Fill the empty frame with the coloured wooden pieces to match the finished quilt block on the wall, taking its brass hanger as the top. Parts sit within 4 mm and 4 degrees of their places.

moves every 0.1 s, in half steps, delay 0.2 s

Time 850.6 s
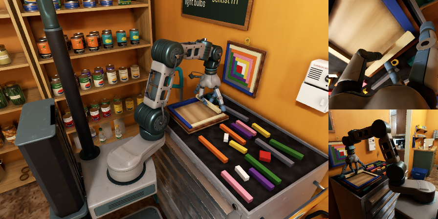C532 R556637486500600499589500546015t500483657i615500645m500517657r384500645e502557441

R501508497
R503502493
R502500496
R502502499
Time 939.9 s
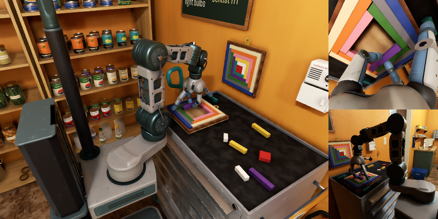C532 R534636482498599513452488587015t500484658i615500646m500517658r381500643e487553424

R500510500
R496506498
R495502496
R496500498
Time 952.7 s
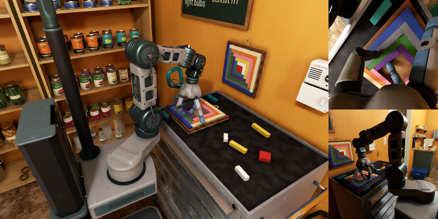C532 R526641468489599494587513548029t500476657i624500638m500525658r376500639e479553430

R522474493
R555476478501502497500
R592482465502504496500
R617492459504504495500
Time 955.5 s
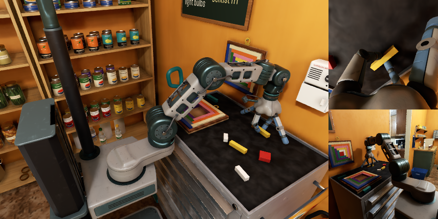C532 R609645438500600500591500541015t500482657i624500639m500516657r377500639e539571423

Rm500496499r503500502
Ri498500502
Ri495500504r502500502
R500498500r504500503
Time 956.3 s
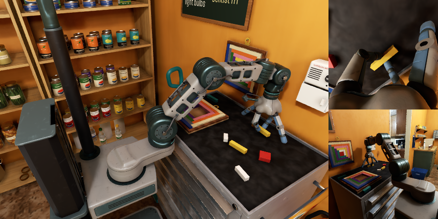C532 R609641438500600500591500541015t500482657i615500645m500516658r384500645e538570423

R432474535499450506500
R408486549499430506500
R395494555497420507500
R391498556496418508500
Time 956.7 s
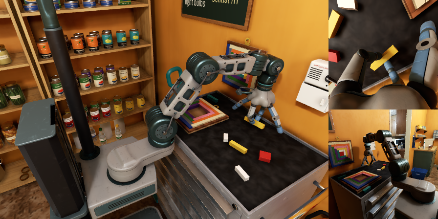C532 R596636444498600499572502570015t500483657i616500645m500516658r385500645e528563425

R393500556496418508500
R391500556494418506500
R391500556493418504500
R391500556492420506500
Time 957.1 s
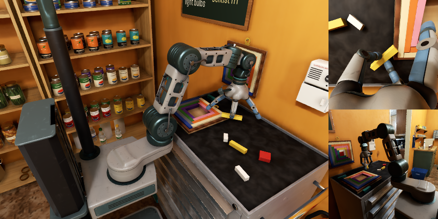C532 R573636456496600494519507598015t500483657i616500645m500516658r385500645e512557428

R392500557492424506500
R397502554492430503500e440492511
R419504541496452501500
R446504526498474501500
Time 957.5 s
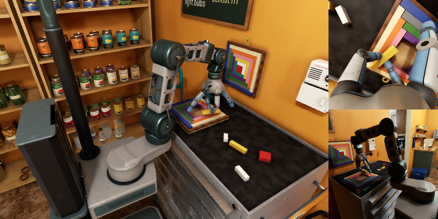C532 R550636468500599487463512592015t500483657i616500645m500516658r385500645e499554430

R474504512
hold
hold
hold
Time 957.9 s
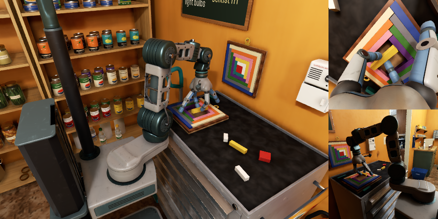C532 R542637472501599486452513587015t500483657i616500645m500516658r385500645e495554430

hold
hold
R500504500507498488500
R500508500512498478500
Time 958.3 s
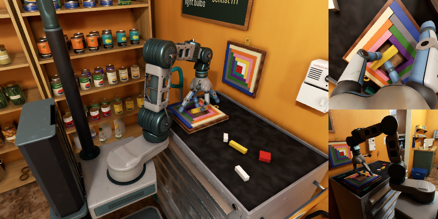C532 R543637472501599486453513587015t500483657i616500645m500516658r385500645e495554430

R499508498508498483500i499500501m500495497
R500510500503500493500
R500508500
R493502497
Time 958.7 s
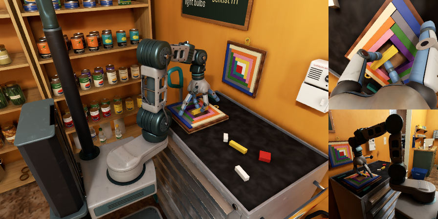C532 R543639472511599491453513587014t500483657i615500645m500516658r385500645e490553426

hold
R499502498
R503512501498500504500
R503520501497500509500
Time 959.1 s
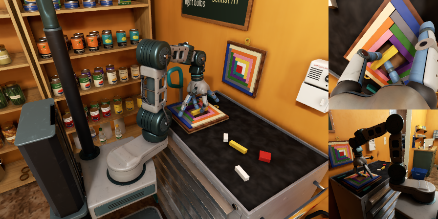C532 R542639472512599492453513587014t500483657i615500646m500516657r385500645e490553426

R503520501497500509500
R503512501496500505500
R502506499
hold
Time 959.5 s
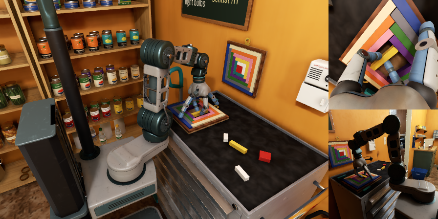C532 R543643472506599489453513587014t500483657i615500646m500516657r385500645e493553429

R500500500
hold
Rt500502500m500497499
R500498500t500501500m500499500
R500494500t500499500m500501500
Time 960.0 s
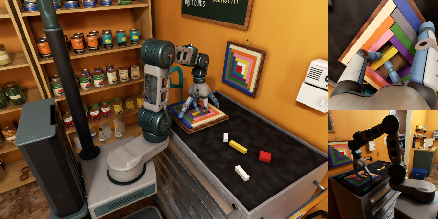C532 R543643472506599488453513587014t500482657i615500646m500516657r385500645e494553429

R500490500t500497500m500503500
R502486499t500495499m500505499
R504490495t500494500i504500497m500506500r496500497
R505494489t500497500i507500495m500505500r494500495
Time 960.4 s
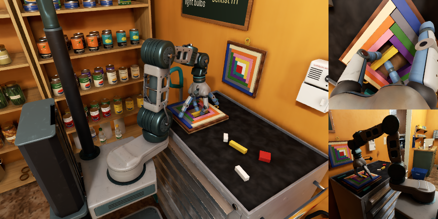C532 R542642472506599488453513587017t500481658i615500646m500517658r385500645e493553429

R510498482i507500494r493500494
R514500474i506500495
R515502471r497500497
R514502474
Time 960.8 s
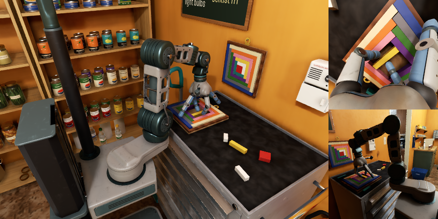C532 R544640469506599489452513587028t500476658i621500641m500523658r379500640e493553427

R509502485r499500499
Ri501500499
hold
hold
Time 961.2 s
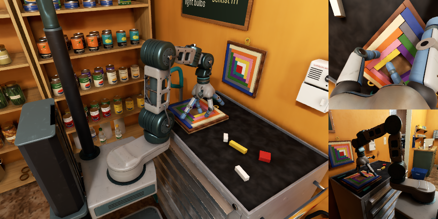C532 R546641465506599489452513587029t500476658i623500639m500524658r377500638e494553425

R496496508501500502500t500503499m500495498
R491492515t500505498i499500501m500491497r501500501
R493494522504500502500t500505498i497500502m500492497r502500502
R496498527505500504500t500505498i497500503m500493497
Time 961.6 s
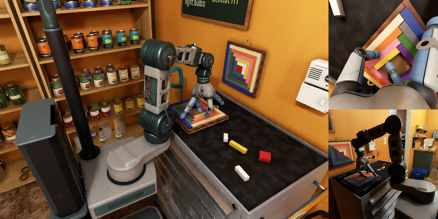C532 R546640466505599489452512587023t500479657i624500638m500520656r377500638e494553425

R499498527505500504500t500500502i501500499m500501502r499500499
R499500527505500504500t500504498i501500500m500493497r501500501
R499500527506502506500t500499502i502500498m500503503r498500499
R499500527506502506500t500505498i499500500m500493497r501500501
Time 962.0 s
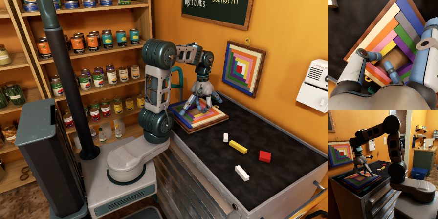C532 R545639471503600492452509588015t500482656i622500640m500516655r377500639e495553427

R498500526508500504500t500496502i501500499m500505503r498500499
R498500526508500504500t500498501
R502508521505500504500
R507516517504500502500
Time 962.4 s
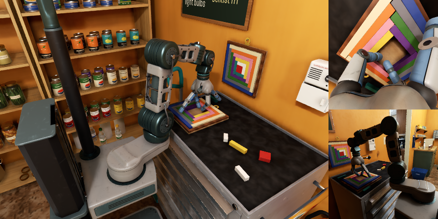C532 R544639478499600497453502588015t500482657i623500639m500516656r376500638e497554430

R509520513
R513518508
R518512510
R524504511
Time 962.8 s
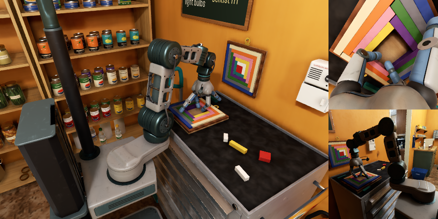C532 R546643481498600499453500588018t500481657i624500638m500518657r376500638e500555433

R522500512
R519500511
R512498507m500501500
R501496502
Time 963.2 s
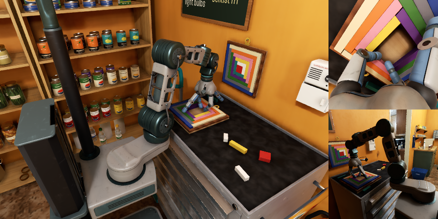C532 R550644483498600499453500588018t500481657i624500638m500518657r376500638e503556435

R496496498t500499500
hold
hold
hold
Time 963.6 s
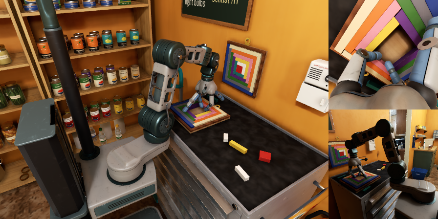C532 R550643483498600499453500588019t500481657i624500638m500519657r376500638e503556435

R500484500t500497500m500503500
R501468494501502502500t500496500m500504500
R508464473500516500500
R519468445500532500500
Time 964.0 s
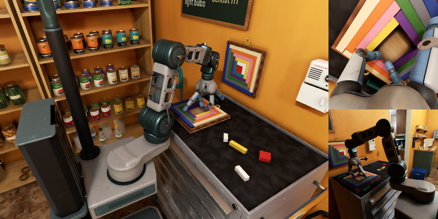C532 R550640483498600499453500588024t500478657i624500638m500521657r376500638e503556434

R529480414500548500500
R538492391500562500500
R542498381500568500500
R539500381499570498500
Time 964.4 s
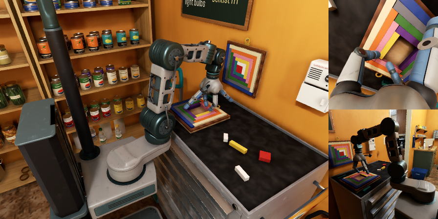C532 R556636466498600500485500599028t500477657i624500638m500523657r376500638e500554425

R539500381499568498500e492496469
R540500383497568499500
R542500381497568499500
R540502383497568499500
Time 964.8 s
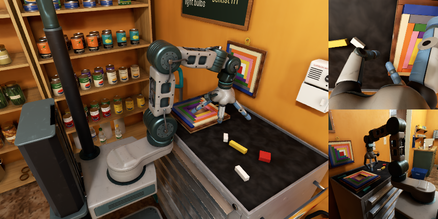C532 R564635441499600501535499594028t500477657i624500638m500523657r376500638e499553417

R538510386500562500500
R534520396500552500500
R526524423497532499500
R515524454497516499500
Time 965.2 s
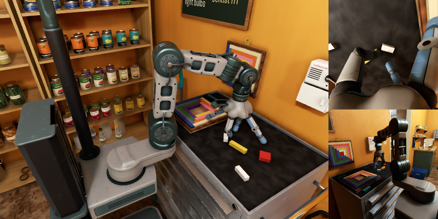C532 R572638416499600501573500568028t500477657i624500638m500523657r376500638e503553411

R507514481
hold
hold
R499500503
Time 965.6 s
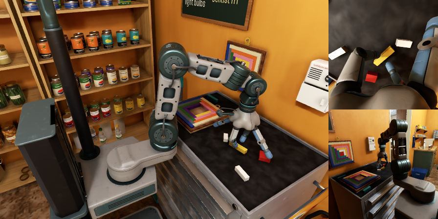C532 R574641410499600500578500563028t500477657i624500638m500523657r376500638e506553409

hold
hold
R500512500t500504500m500495500
R500522500
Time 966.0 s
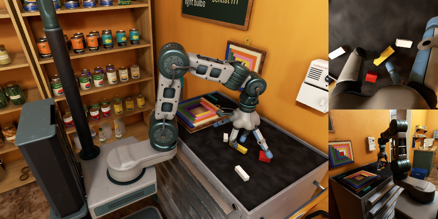C532 R574641410500600500578500563028t500477657i624500638m500523657r376500638e506553409

R500522500t500504500m500495500
R501516502t500505500m500495500
hold
R500502500t500502499i498500501m500496498r501500501
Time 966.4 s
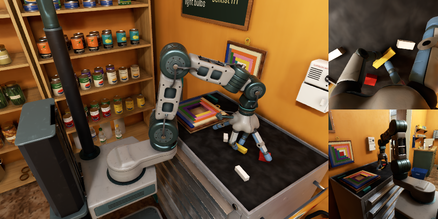C532 R574645410499600500578500563017t500482657i624500638m500518658r376500638e507554409

Ri496500504r503500503
Rt500503499i494500505m500495498r504500503
Rm500496499r504500503
R500500500i496500503r503500503
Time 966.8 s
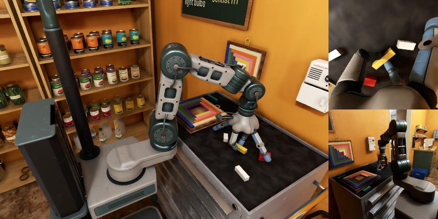C532 R574645410500600500578500563015t500482657i621500641m500516657r378500640e507554409

Ri497500502r505500504
hold
R500498500
R500482500
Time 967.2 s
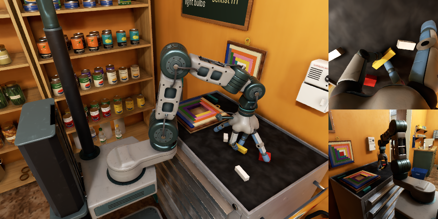C532 R574645410500600500578500563014t500483658i616500645m500517658r383500644e507554409

R499464503
R493456514501502497500
R484460534
R471472569501504497500
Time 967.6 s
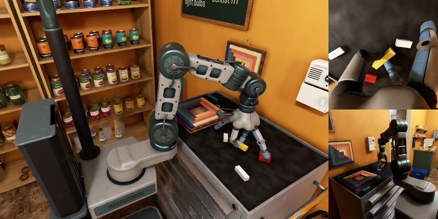C532 R574639411500600500578500562015t500483658i616500645m500517658r385500645e504553410

R458486600501508494500
R451496614500510493500
R449498618500510493500
R450500617500508493500
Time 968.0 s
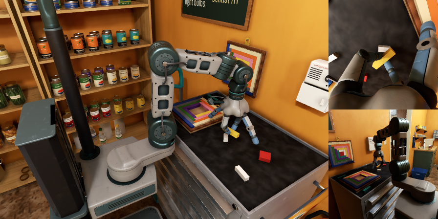C532 R567635427504600500581497559015t500483658i616500645m500517658r385500645e497553414

R450500617502508492500
R447500616502508492500
R449500618502508492500
R452502616501508494500
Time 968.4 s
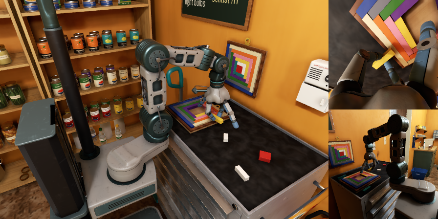C532 R557635452510600500584492553015t500483658i616500645m500517658r385500645e488553421

R455504606501508494500
R465504581
R478504553
R489504524502500499500
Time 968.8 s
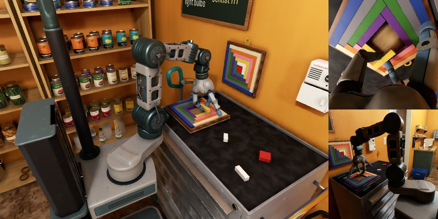C532 R546636478515599499587488548015t500483658i616500645m500517658r385500645e485553432

hold
hold
hold
hold
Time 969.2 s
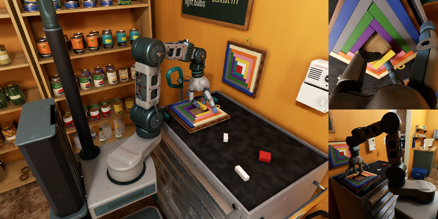C532 R545637481515599500587487548015t500483658i616500645m500517658r385500645e485553434

hold
R503504501513500508500
R504510499527500516500
R503510498522500512500
